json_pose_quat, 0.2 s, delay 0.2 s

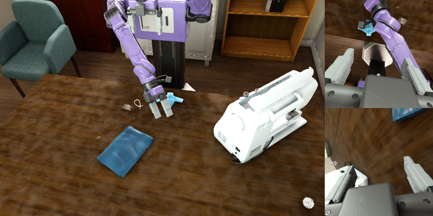R 681 165 99, 51 48 -71, -36 -63 -68, 94. L 544 88 426, 0 0 -100, 0 -100 0, 94. Camera 1359 384 923, -64 -21 -74, -24 97 -7
{"right": {"position": [0.681, 0.165, 0.099], "rotation": [0.329, -0.884, 0.276, -0.187], "gripper": 0.094}, "left": {"position": [0.544, 0.088, 0.426], "rotation": [0.000, 1.000, 0.000, 0.000], "gripper": 0.094}}

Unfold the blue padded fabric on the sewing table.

{"right": {"position": [0.693, 0.064, 0.090], "rotation": [0.067, -0.945, 0.197, -0.252]}, "left": {"position": [0.544, 0.088, 0.427]}}
